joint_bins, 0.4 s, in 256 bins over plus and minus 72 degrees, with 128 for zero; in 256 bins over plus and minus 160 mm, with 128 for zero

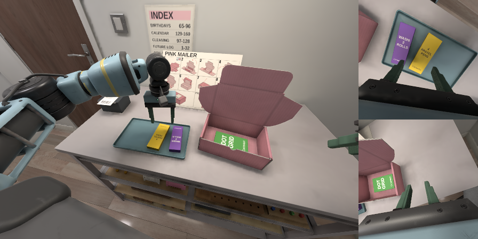R joints 147 67 -98 121 -94 80 -120, 512 -304 179, 45 5 -89, -6 -100 -8, 33. L joints 122 40 -83 93 95 -100 -107, 540 212 92, -9 -2 -100, -34 94 1, 71. Torso joints 340. Base. Camera 215 27 427, 70 24 -67, 33 -95 0

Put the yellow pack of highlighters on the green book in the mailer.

128 128 128 128 128 128 128 76 125 132 128 134 125 128 105 150 129 128 128 128
